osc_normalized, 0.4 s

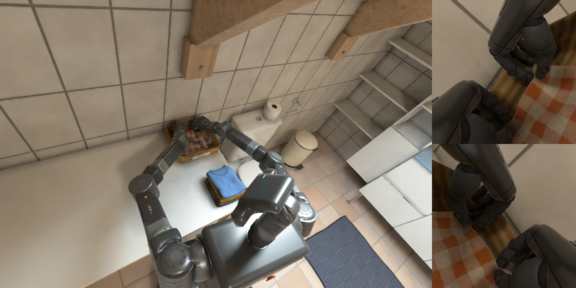R 730 -108 40, 38 10 -92, 71 60 36, 0, tips 17 43 122, 21 57 125, 4 58 124, -12 53 122, -27 54 109. L 715 -12 38, 39 1 -92, -85 39 -36, 0, tips 16 -41 122, 21 -57 125, 4 -56 124, -12 -54 122, -28 -55 109. Base. Camera -36 303 994, 51 -40 -76, -36 -90 23

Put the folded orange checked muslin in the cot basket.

[0.030, 0.005, 0.029, 0.002, -0.041, 0.000, 1.00, 0.000, 0.000, 0.000, 0.000, 0.000, 0.000, 0.000, 0.000, 0.000, 0.000, 0.000, 0.000, 0.000, 0.000, 0.000, 0.004, -0.002, -0.001, 0.002, -0.017, 0.000, 1.00, 0.000, 0.000, 0.000, 0.000, 0.000, 0.000, 0.000, 0.000, 0.000, 0.000, 0.000, 0.000, 0.000, 0.000, 0.000, 0.000, 0.000, 0.000]
